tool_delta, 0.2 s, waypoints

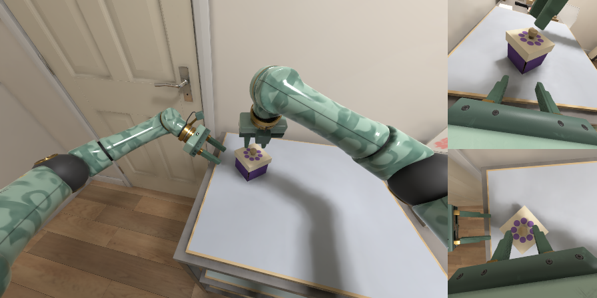R 97 304 358, 1 94 35, 100 -1 -3, 42. L -14 385 393, 82 52 -23, -27 0 -96, 56. Base. Camera 446, 0 67 74, 100 0 0

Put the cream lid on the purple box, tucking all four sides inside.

R492500463500500500500 L500500500 B500500500
